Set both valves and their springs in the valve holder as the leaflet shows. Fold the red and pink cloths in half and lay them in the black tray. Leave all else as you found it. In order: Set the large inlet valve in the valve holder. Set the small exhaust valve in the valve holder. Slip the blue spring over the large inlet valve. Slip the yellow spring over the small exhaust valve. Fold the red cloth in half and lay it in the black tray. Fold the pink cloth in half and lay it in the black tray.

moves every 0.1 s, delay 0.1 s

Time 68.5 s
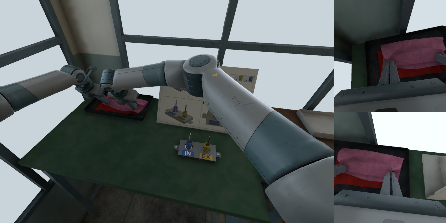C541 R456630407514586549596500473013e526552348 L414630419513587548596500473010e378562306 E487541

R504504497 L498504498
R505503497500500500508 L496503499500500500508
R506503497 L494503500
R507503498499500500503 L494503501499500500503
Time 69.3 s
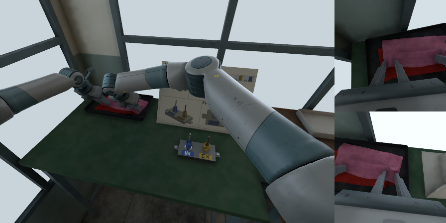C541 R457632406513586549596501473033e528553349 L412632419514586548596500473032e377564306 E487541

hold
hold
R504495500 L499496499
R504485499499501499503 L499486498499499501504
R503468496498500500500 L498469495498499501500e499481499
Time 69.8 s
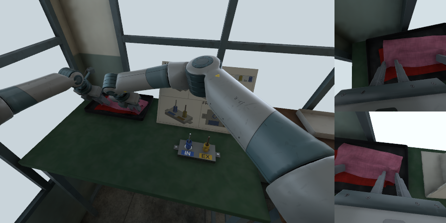C541 R458632406513586549596501473033e528553349 L412631419514586548596500472032e377564306 E487541

R500452489496499501507 L499452488497499501507e496471499
R498444478493498502500 L497443475494498501500e493463496
R495444467490497502509 L495444463490497502509
R494449460488497502500 L492448454487497503500
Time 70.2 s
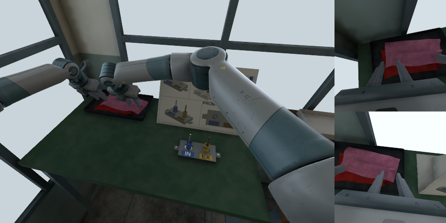C541 R458620403512588546597500474043e531545348 L411620416513588546596500474043e375556304 E487541

R492453457486496503505 L491452450486496503506
R493458459487497503500 L492457452486497503500
R494463463488497503500 L493463457488497503500
R496472472491498502500 L496472467490498502500
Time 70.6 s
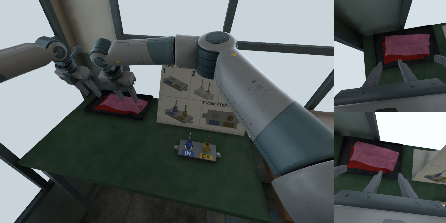C541 R455604391508594534597500478057e533536348 L408604402508594534597500478058e371544299 E487541

R498480480493498501500 L497480477493498502500
L499489486
R500495494498499500503
hold
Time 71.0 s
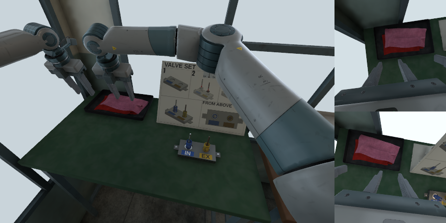C541 R454597383506596526598500480057e534533347 L406597394505596526598500480058e369539297 E487541

hold
hold
hold
hold
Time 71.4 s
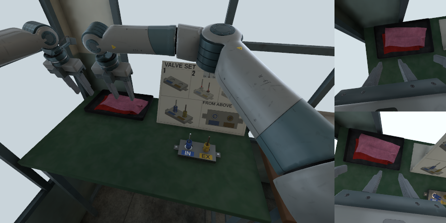C541 R454597383506597525598500480060e534532347 L406597393505597526598500480058e369539297 E487541

hold
hold
hold
hold
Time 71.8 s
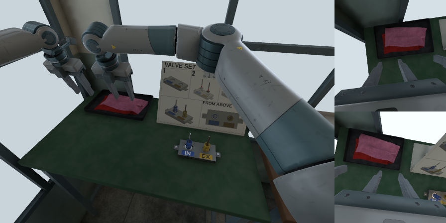C541 R454597383506597525598500480060e534532347 L406597393505597526598500480058e369539297 E487541

done
